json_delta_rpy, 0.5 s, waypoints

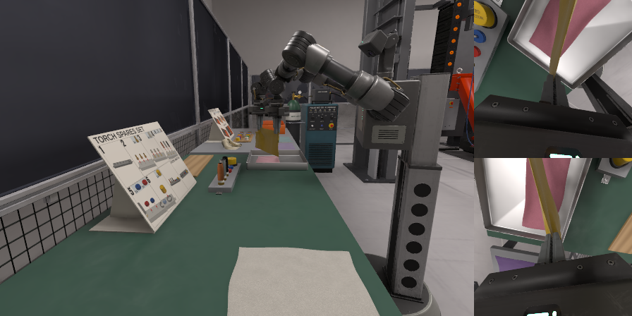R 636 -48 187, -1 1 -100, 77 64 0, 2. L 509 101 187, 0 0 -100, -77 -64 0, 2. Base. Camera 257 1339 349, 34 -91 -23, -94 -34 -3

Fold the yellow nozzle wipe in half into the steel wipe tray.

{"right": {"position": {"x": 0.5, "y": -0.8, "z": -0.1}, "rotation": {"roll": -0.3, "pitch": -0.4, "yaw": -0.3}, "grip": 0.03}, "left": {"position": {"x": 0.0, "y": -0.4, "z": -0.2}, "rotation": {"roll": -0.3, "pitch": -0.2, "yaw": -0.1}}, "base": {"forward": -0.2, "left": 0.0, "turn_left": 0.0}}
